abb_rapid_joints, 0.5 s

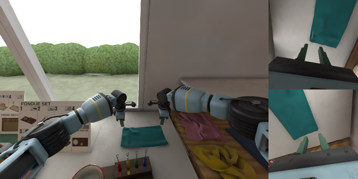R joints 118 20 -113 61 101 -74 -45, 634 -186 93, 3 -5 -100, 100 -9 3, 37. L joints 99 11 -75 58 72 -89 -45, 623 79 88, 2 -5 -100, -100 -1 -2, 37. Torso joints 429. Base. Head 0 29. Camera 193 0 576, 88 0 -48, 0 -100 0
T_ROB_R: MoveAbsJ [118.0,19.8,-112.7,61.5,100.6,-73.9,-44.7], vmax, fine, tool0;
T_ROB_R: g_MoveTo 36.6;
T_ROB_L: MoveAbsJ [98.9,10.7,-74.5,57.8,71.8,-89.3,-44.6], vmax, fine, tool0;
T_ROB_L: g_MoveTo 37.0;
Set_torso [428.9];
Set_base [0.0,0.0,0.0];
Set_head [0.1,28.6];

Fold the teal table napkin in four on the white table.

T_ROB_R: MoveAbsJ [118.3,20.4,-112.3,62.3,101.0,-74.1,-42.1], vmax, fine, tool0;
T_ROB_R: g_MoveTo 39.6;
T_ROB_L: MoveAbsJ [98.9,12.2,-74.1,60.9,71.7,-90.2,-42.2], vmax, fine, tool0;
Set_base [-0.1,0.1,0.0];
Set_head [0.2,28.6];
